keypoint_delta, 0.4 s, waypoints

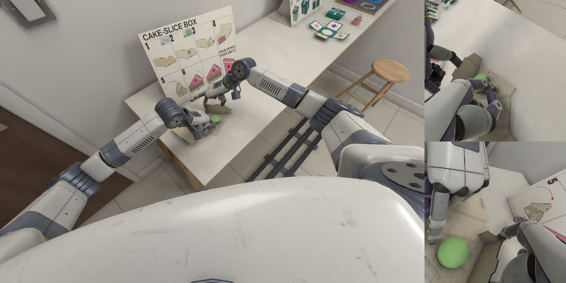R 10 568 483, 2 100 0, -99 2 13, 83, tips 15 17 125, 24 77 126, 4 153 102, -10 40 66, -21 39 59. L -47 579 352, -4 100 -4, -72 -5 -69, 0, tips 33 -78 95, 29 -110 121, 5 -40 64, -10 -37 59, -22 -37 55. Base. Head -14 62. Camera 1392, 0 88 47, 100 0 0

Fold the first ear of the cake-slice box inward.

R527502511474506472484492476t500499500i500499500m500500500r500500500l500500500 L501507501493499496493500496t500500501i499506502m500500501r500500500l500500500 B500500500
